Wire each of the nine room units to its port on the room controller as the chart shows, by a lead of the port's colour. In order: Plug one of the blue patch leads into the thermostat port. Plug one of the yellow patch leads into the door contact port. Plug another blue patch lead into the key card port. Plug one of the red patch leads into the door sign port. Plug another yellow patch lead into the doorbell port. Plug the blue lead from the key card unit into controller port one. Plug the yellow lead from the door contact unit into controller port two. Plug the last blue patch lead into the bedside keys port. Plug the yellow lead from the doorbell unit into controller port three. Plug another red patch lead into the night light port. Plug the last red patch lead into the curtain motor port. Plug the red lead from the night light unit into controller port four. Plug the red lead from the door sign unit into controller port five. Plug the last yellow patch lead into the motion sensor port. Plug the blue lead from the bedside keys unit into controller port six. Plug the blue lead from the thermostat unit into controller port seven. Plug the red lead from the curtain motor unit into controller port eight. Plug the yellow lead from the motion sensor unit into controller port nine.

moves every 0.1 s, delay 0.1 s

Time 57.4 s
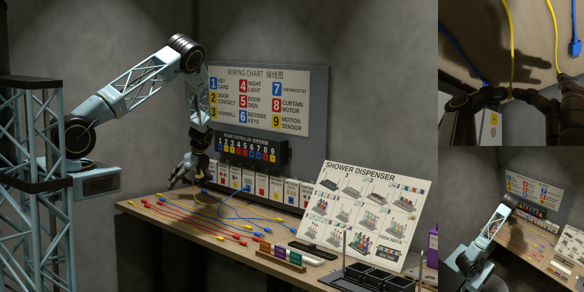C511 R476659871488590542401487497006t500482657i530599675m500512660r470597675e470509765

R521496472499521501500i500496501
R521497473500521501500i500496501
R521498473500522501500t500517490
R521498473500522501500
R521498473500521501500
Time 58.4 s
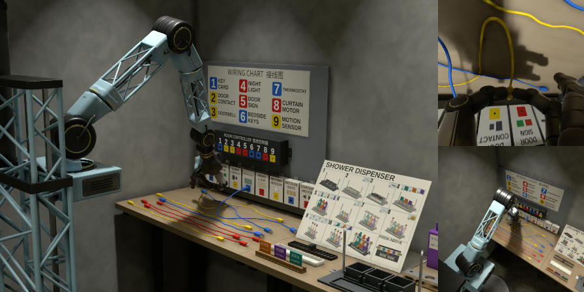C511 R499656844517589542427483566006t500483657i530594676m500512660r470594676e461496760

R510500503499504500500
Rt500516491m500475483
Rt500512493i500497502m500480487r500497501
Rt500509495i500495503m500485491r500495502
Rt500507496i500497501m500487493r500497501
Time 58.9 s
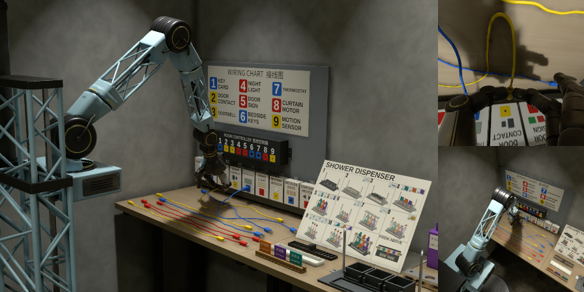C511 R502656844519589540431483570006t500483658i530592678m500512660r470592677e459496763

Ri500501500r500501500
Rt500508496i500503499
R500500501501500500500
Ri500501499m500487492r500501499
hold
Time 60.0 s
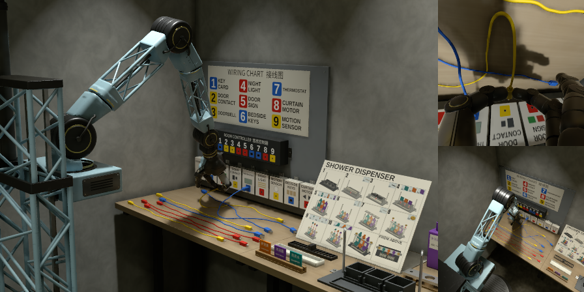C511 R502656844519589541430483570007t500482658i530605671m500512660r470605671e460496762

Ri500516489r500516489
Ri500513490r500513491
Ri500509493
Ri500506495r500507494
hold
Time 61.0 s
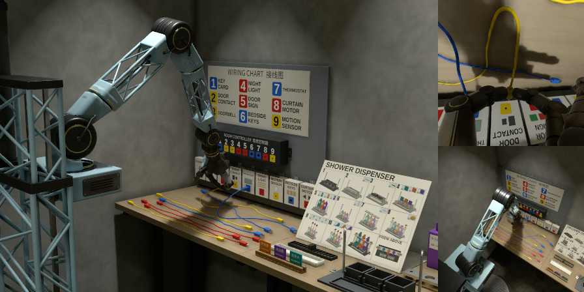C511 R507656848519589541432482571007t500482658i530624657m500512660r470626655e460498764

R516498512500501500500
R515498511500502500500
R511499508
R508500506
R505500503501501498500
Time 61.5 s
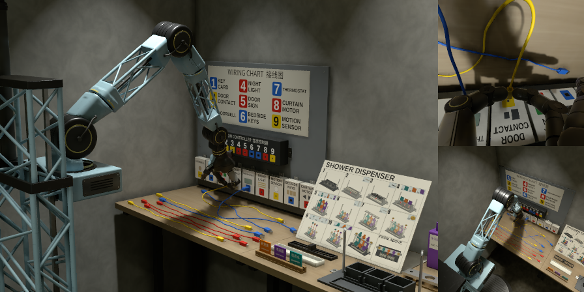C511 R513655852520589540433482572007t500482658i530624657m500512660r470626655e461501767

R502500502
R500500502500501500500
R502499502498501502500
R503499501499499501500
R503500501501497500500
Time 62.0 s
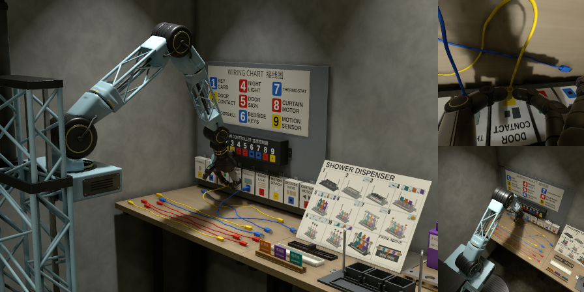C511 R514655854520590540433483573007t500482658i530624657m500512660r470626655e460501769

R503501501501498499500
R503500502500500499500
hold
hold
hold
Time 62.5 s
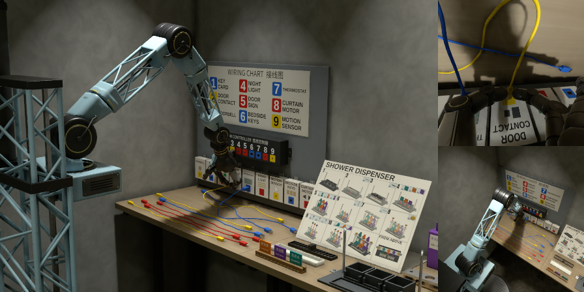C511 R514655853520589540433483572007t500482658i530624657m500512659r470626655e461501768

hold
R502500502
R503501502
R503501503
R503500503
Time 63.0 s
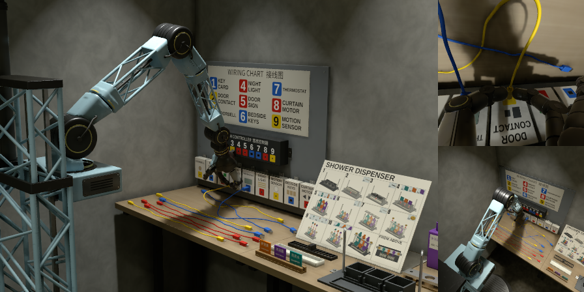C511 R515656854520589540433483572007t500482658i530624657m500512659r470626655e461502769

R503500503
R504501504
R504501504e500502504
R505499504e500502503
R506500504e501503503
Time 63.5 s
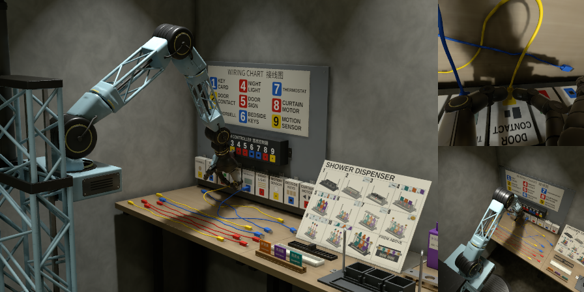C511 R515656855520589540433483572007t500482657i530624657m500512659r470626655e461502769

R506501504e501504503
R506501505e501504503
R505501505i500502499e501504503
Re499502504
R504500504r500498503
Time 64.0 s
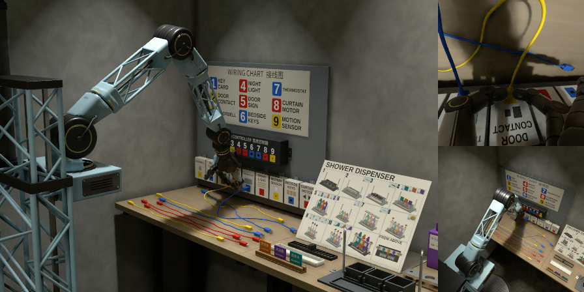C511 R516656855520589541432483571007t500482657i530626655m500512659r470627655e462503769

R503499503r500495505
R502499502
R502499501
R502499501
hold
R501500501
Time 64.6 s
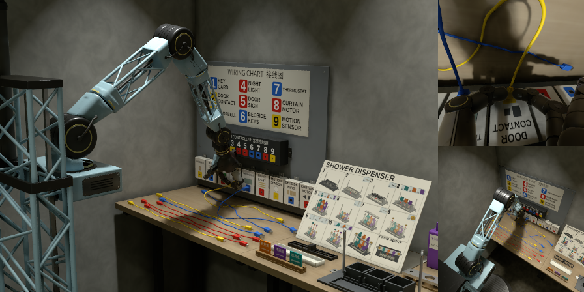C511 R516655855520589541431483571007t500482658i530626655m500512659r470624657e462502769

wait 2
R502500501500502501500t500504498m500493497r500502498
Rt500500499m500499500r500501500
Rt500499500m500501500
Rt500499500
Rt500499500r500498502
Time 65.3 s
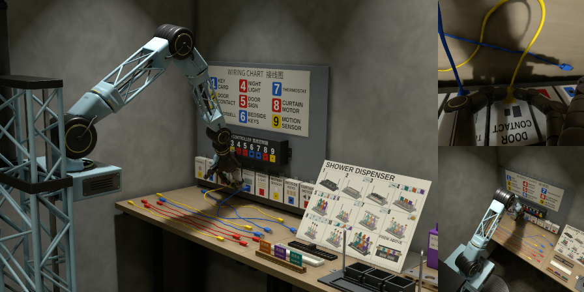C511 R516656855520589541432483571010t500481658i530626655m500514660r470626656e462503769

Rt500499500m500501500
Rt500495500m500505500r500498502
Rt500492501i500499501m500509500r500499501
Rt500494500r500501500
Rt500498500m500504500r500499501
Rt500501500i500499501r500498502
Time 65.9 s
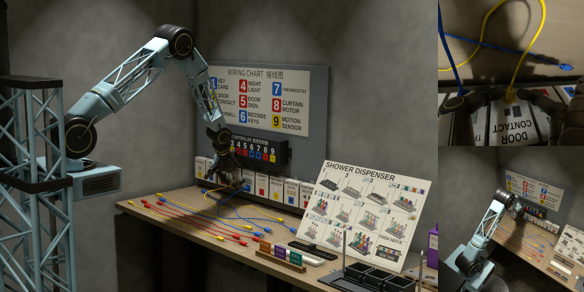C511 R516656855520589541431483571025t500474658i530626656m500522660r470625657e462503768

Rr500498502
Rr500498501
hold
R501499500r500497502
Rr500496503
Rr500496503
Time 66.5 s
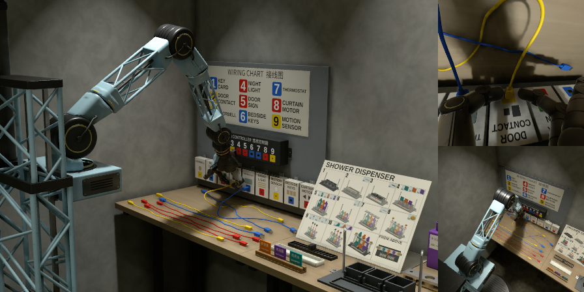C511 R515655855520589542431482570024t500475658i530625657m500523660r470623659e462502768

Rr500503497
Rr500503496
Rr500504495
Rr500503496
R499497497r500503496
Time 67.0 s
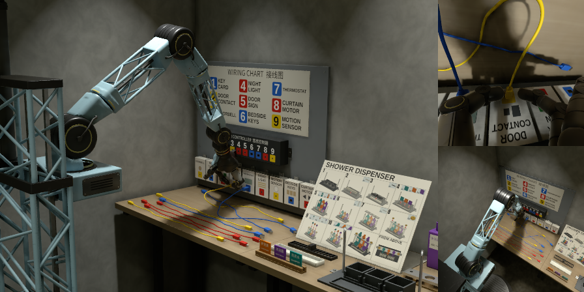C511 R516655855520589541431482571024t500475658i530625657m500523660r470624658e462502768

R495491492r500498500
R486481488500499499500r500498500
R475471487502494498500r500504496
R467466492504488497500
R465465499505483496500r500507494
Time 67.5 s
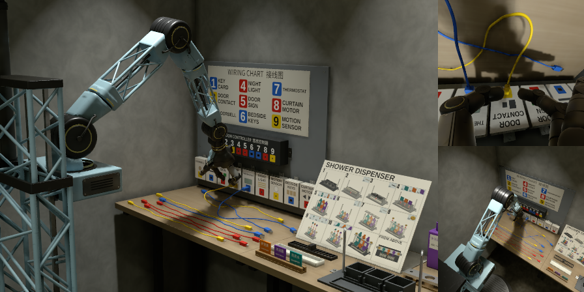C511 R508646850520588544427483567024t500475658i530625657m500523660r470619662e459492758

R466476512505480497500r500503498
R468495530503480499500r500505496
R474517542499483502500
R483534548496488503500r500502498
R490541546495492503500
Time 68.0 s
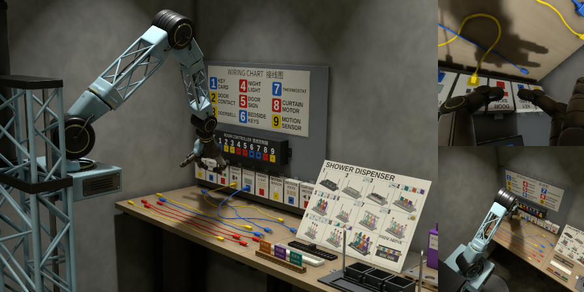C511 R491643864506586551410483539024t500475658i530625657m500523660r470624658e464498759

R494541540495495503500r500502498e500538548
R496536530496497502500e498533539
R497527517498498500500
R500518505
R500508500
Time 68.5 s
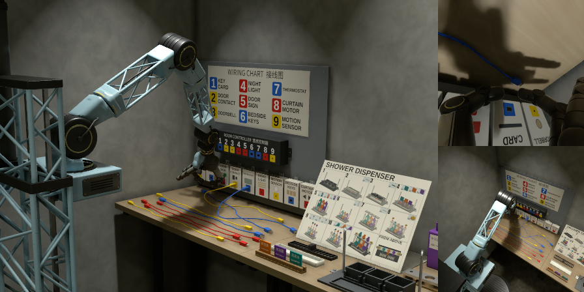C511 R489662879500589545407483534024t500475658i530625657m500523660r470623659e465513776

hold
hold
hold
R502507500
R503515501
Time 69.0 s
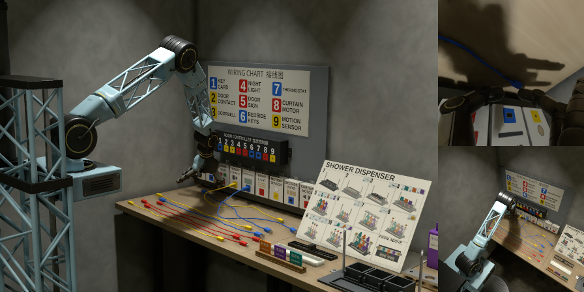C511 R489663879500589545407483534024t500475658i530625657m500523660r470623659e465514777

R502518501
R500515500
R497512497500500500500
R495509495
R488505490
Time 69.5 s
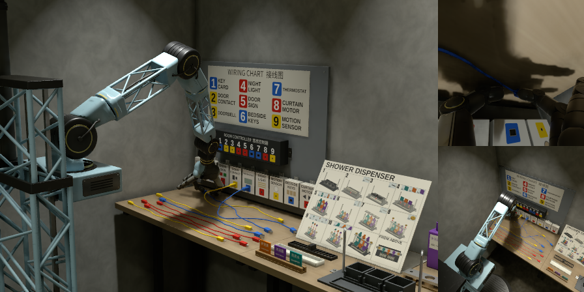C511 R489671879500589545408483534024t500475658i530625657m500523660r470623659e468520778

R482502485
R479501483
R479501483
R479501483
R480501483t500500501
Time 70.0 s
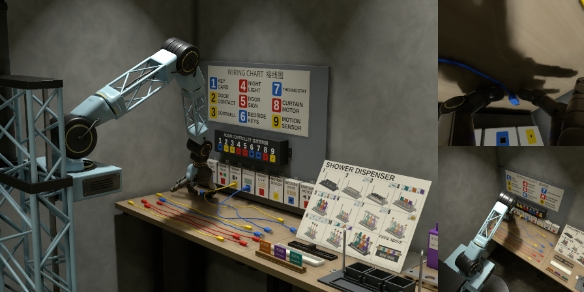C511 R480672871500589545407483534023t500476657i530625657m500523660r470623659e466514776

R480501483
R480499484
R486490489t500499502
R494480495
R499477499t500499500
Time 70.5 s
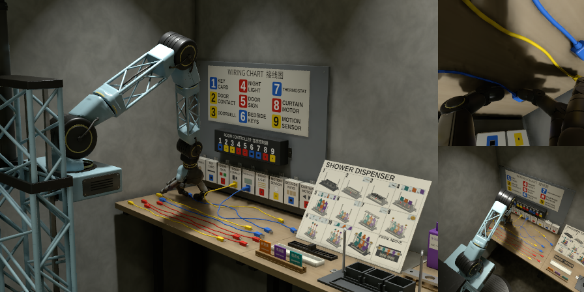C511 R471669864500589545407483534024t500476658i530625657m500523660r470623659e463507772

R501481501t500500499
R500490500
R500496500
hold
hold
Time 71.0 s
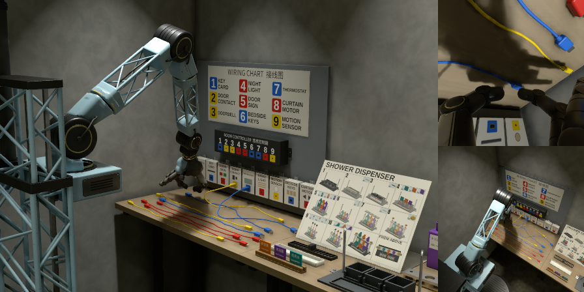C511 R471662864500589545407483534024t500475658i530625657m500523660r470623659e461504771

R500500501499497500500
R500500502498494501500
R500500503496490501500
R500500505494485500500e501506506
R498500507493481500500e499507509
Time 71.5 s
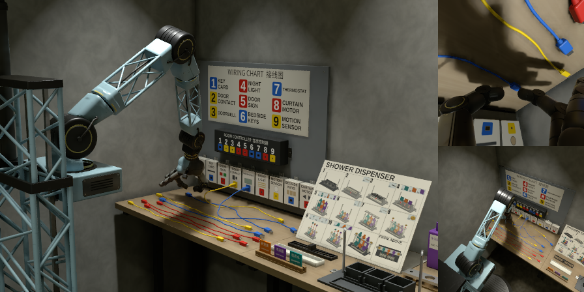C511 R471662865493592540403484521024t500475658i530625657m500523660r470623659e462506771

R499500507493479500500e501510510
R500500507495479499500e505512507
R499500507497478498500e508513504
R498501508500478498500
R499501507502478499500
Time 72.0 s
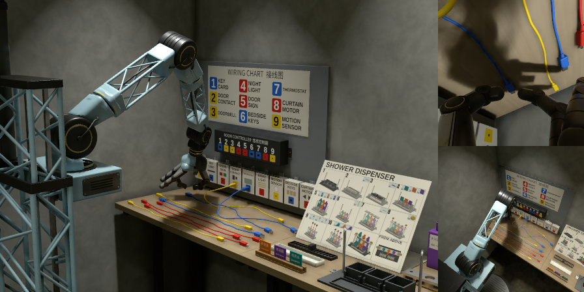C511 R470663869483595527402487482024t500475658i530625657m500523660r470623659e465512774

R499500507505478500500
R499500507507479501500
R499500507507482502500
R499500505506484503500
R499500504505488502500
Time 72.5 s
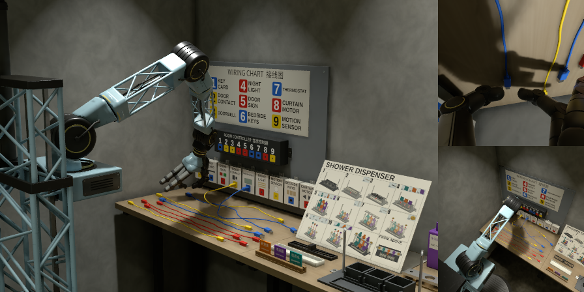C511 R469663873471592528416490447024t500475658i530625657m500523660r470623659e477523767

R500500502503493502500
R499500501502497501500
R500500501
hold
hold
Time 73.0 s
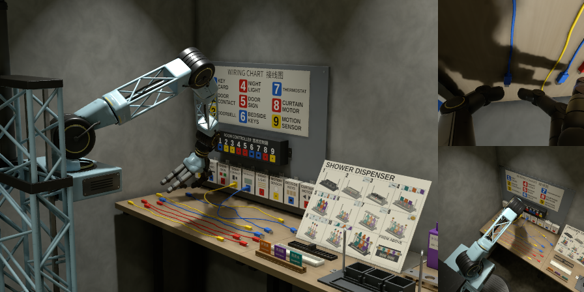C511 R469663873468590529420491441024t500475658i530625657m500523660r470623659e480526765

R501508500500499500500
R502516500500498500500
R502519500
R501515500500499500500
R500512500500499500500
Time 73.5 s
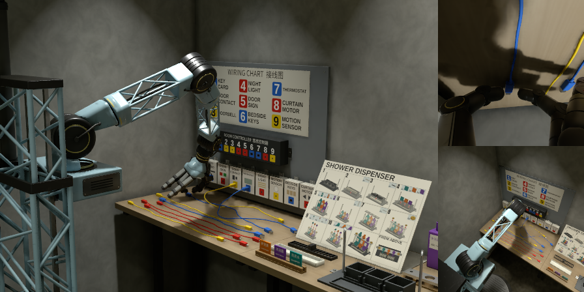C511 R470670873467590528421490439024t500475658i530625657m500523660r470623659e482531767

R501511500
hold
hold
R499502500
hold
Rt500500501m500498500r500502498
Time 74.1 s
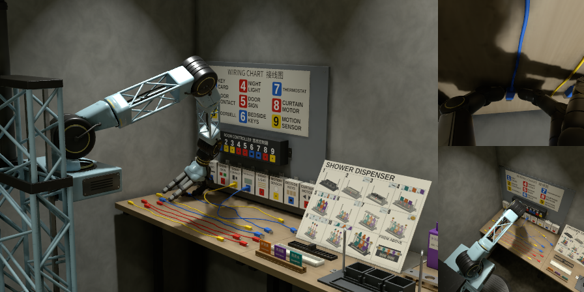C511 R470672874468590528421491439023t500476657i530625657m500522660r470623659e482533768

R498502500t500504501m500495500
hold
R497503500m500495500
Rt500503501m500495500
Rt500498501m500499500
Rt500499500i500498502m500497498r500501499
R498501500t500502499i500494505m500494496r500497502
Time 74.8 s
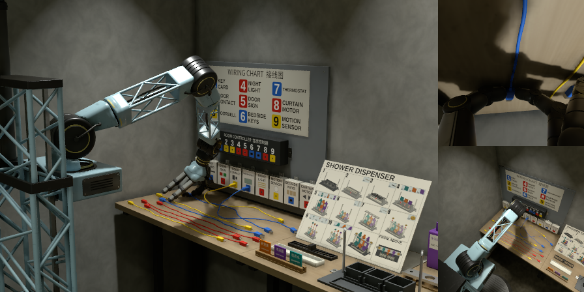C511 R470672874468590528421491439014t500480657i530625657m500517660r470622660e482533768

R499494500t500508497i500493506m500486492r500496503
R499486500t500514493i500493506m500478486r500496503
R500478500500503500500t500511494i500492506m500482490r500496503
R501475500500507500500t500509496i500492506m500486494r500495503
R501480499500511500500t500508497i500492506m500488495r500497502
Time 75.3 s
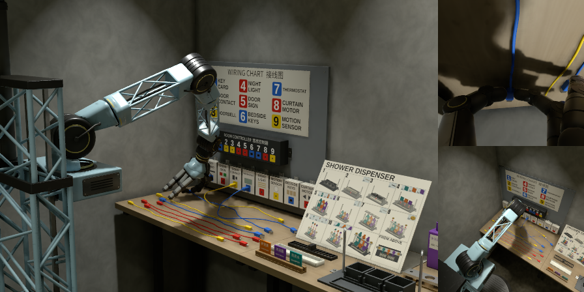C511 R469666874468590529419491441011t500481656i530614666m500515658r470610669e480527766

R501487499500515500500t500510495i500492505m500485492e486475500
R501493499500519499500t500512494i500496503m500482490e482474505
R501495500500521498500t500513493i500498501m500479488r500503498
R501497499500522499500t500515492i500498501m500477486
R502497499500522499500t500516491i500499500m500474484
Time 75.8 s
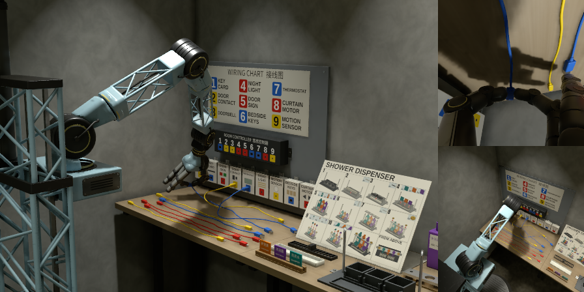C511 R470660874480590538405492470010t500481657i530606671m500515659r470605672e471514768

R501497499500522498500i500498501
R500497500499523498500i500497502
R501497500499523498500i500496502
R502497500499522498500
R501497499499522498500
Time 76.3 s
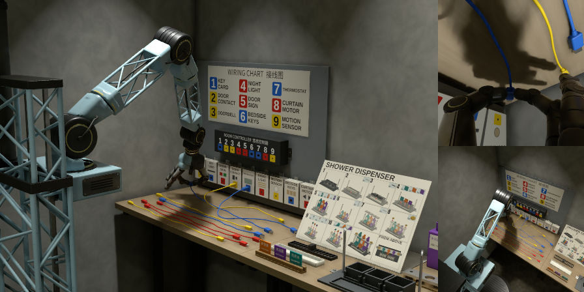C511 R471659874499591542401493512010t500481657i530601674m500515659r470605672e454503778

R501497499499522498500t500516490i500498501
R501497500499522498500
R502497500498521498500i500497501
R502497500498520498500
R501497500499519498500
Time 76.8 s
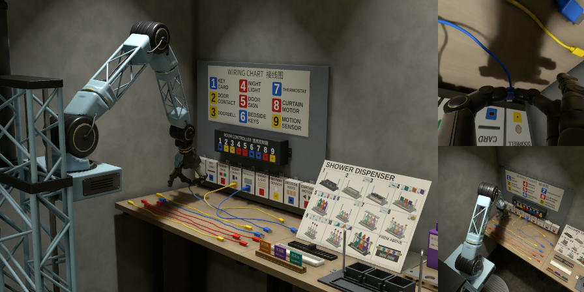C511 R473658873516591538413495549010t500481657i530598675m500515659r470605672e431498791

R502498501499517498500i500497501
R503499502498515499500
R506499505498510499500
R508499506499506499500
R506500505t500515491m500476485
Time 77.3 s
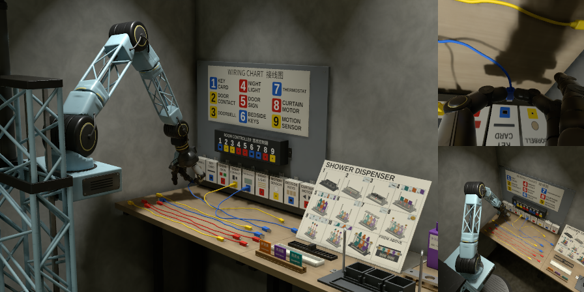C511 R476656875527591531429497571010t500481657i530595676m500515659r470605672e415500800

Rt500512493i500497501m500481489r500501499
Rt500509495i500494502m500486493r500499500
Rt500507496i500497501m500489495r500501499
R500500499i500501500r500504497
Rr500507496
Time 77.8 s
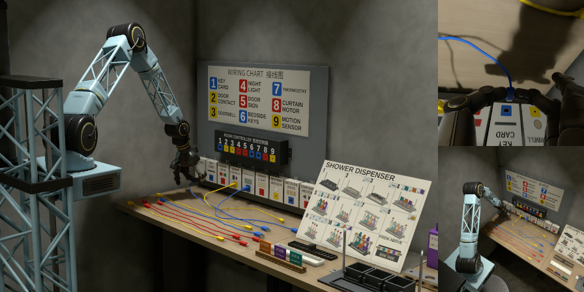C511 R476657876527591531429497571011t500481657i530591677m500515660r470600675e415500801

Ri500506498
Ri500516491r500507496
Ri500517491r500506496
Ri500516490r500506496
Ri500516489r500506496
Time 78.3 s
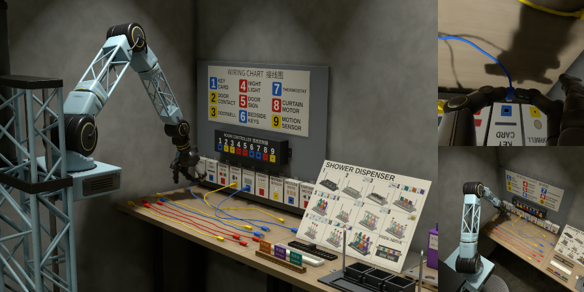C511 R476657875527591531429497571011t500481657i530610668m500515660r470608670e415500801

Ri500514489r500506495
Ri500511492r500506495
Ri500506495r500506495
Rr500506495
hold
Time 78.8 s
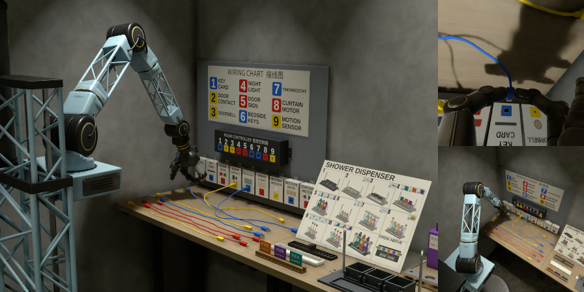C511 R476657875527591531429497571011t500481657i530626656m500515660r470611668e415500801

hold
R506499504500501500500
R511499509501501501500
R514499512501502502500
R516498513502502502500
R514498513
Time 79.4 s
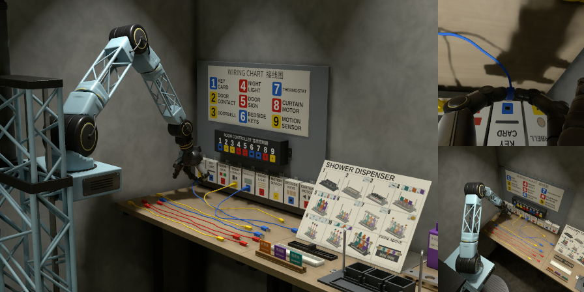C511 R481656879526591531431495572011t500481657i530626656m500515660r470611668e419503802

R514499511501501501500
R510499509501501501500
R507499506
R505500503502501499500
R503500502
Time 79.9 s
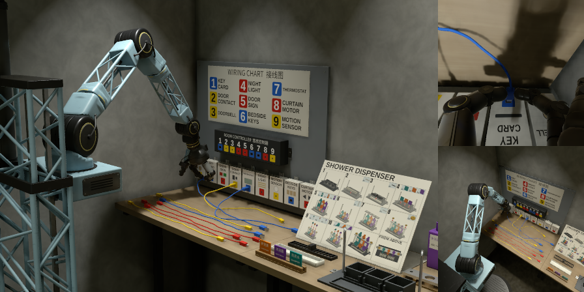C511 R486656884526591532432493573011t500481657i530626656m500515660r470611668e422506802

R501499502500501500500
R501498501498501502500
R502499501499499501500r500506495
R504500501500497500500
R504500502501499499500
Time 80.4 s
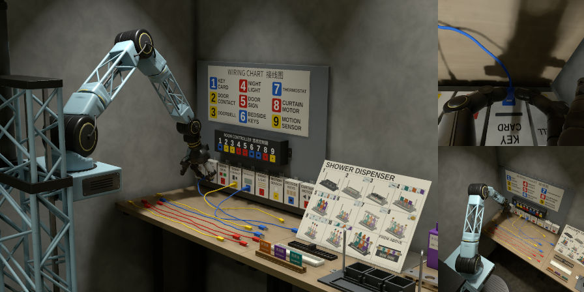C511 R487656885525591532431493572011t500481657i530626656m500515660r470611668e423506802

hold
Rr500506495
R502500502
hold
hold
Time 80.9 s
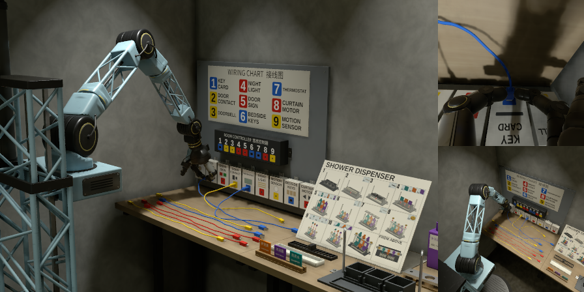C511 R488656885525591533431493572011t500481657i530626656m500515660r470611668e423506802

hold
R502500502
R503500503
R504501504
R504501504
R504501504r500506495
R505501505
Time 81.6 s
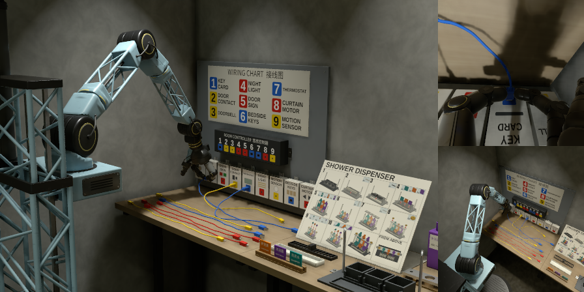C511 R488656885525591533430493571011t500481657i530626656m500515660r470611668e425506802

R506501505
R506502505
R507502506r500506495
R507502507r500506495
hold
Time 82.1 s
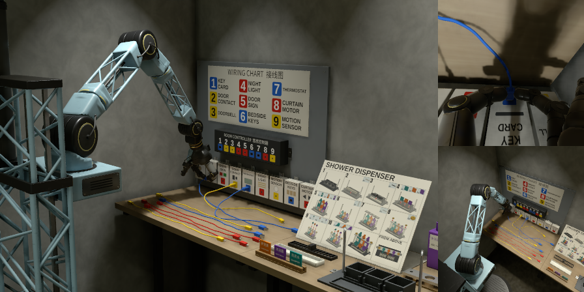C511 R489656886525591534429493570011t500481656i530626656m500515659r470612667e426507801

R506501507
hold
R505500506
R504500505
R504500505
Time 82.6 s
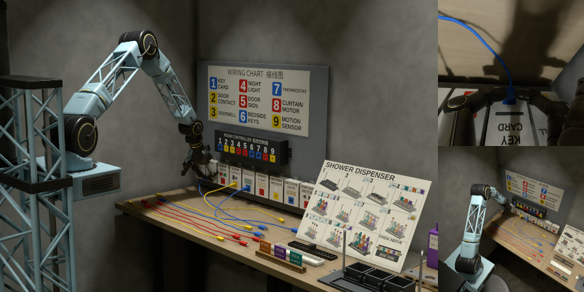C511 R489656886525591534429493570011t500481656i530626656m500515659r470612667e426507801

R503499504
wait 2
R502500503
R501500502
hold
R503500503
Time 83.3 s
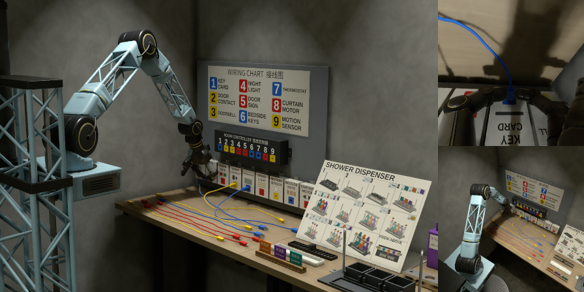C511 R488656886525591534430493571011t500481657i530626656m500515660r470612668e425506801

R504501504
R504501505
R505501506
R506501506
R507501506
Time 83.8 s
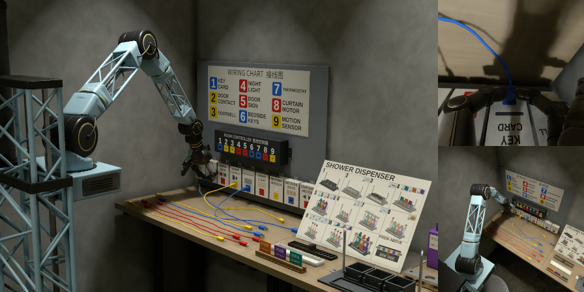C511 R489656886525591534429493570011t500481656i530626656m500515659r470612667e426507801

R507502507
R507502508
R508501509
hold
Rr500506495
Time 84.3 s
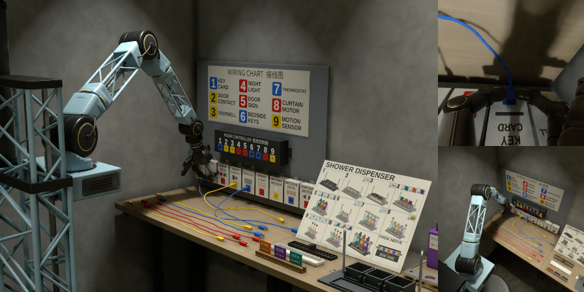C511 R489656886524591534429493570011t500481656i530626656m500515659r470612667e427507801

R506501507
R505500505
R504499505
R503499504
hold
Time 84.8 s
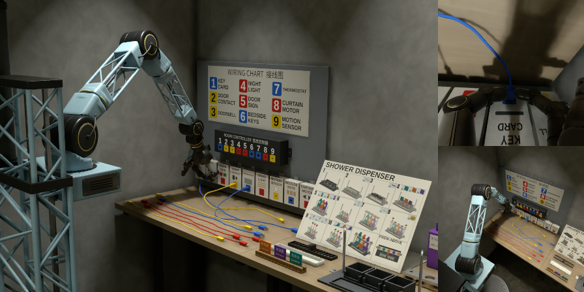C511 R489656886525591534428493569011t500481656i530626656m500515659r470612667e427507801

hold
R502500503
R501500502
R502500503
R503500504
R503500505
